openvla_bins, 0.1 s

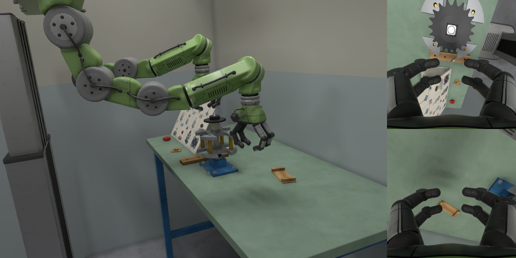R 193 64 1033, 8 96 26, -69 -13 71, 36, tips 18 -26 130, 18 26 130, -18 27 131, -18 -26 131. L 50 -81 1291, 9 96 25, -89 19 -40, 42, tips 19 29 132, 18 -29 131, -18 -28 131, -18 28 131. Base. Camera 485, -8 -97 -25

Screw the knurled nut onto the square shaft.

128 128 128 128 128 128 73 128 128 128 128 128 128 128 128 128 128 128 128 118 130 149 127 115 125 85 128 128 128 128 128 128 128 128 128 128 128 128 128 128 128
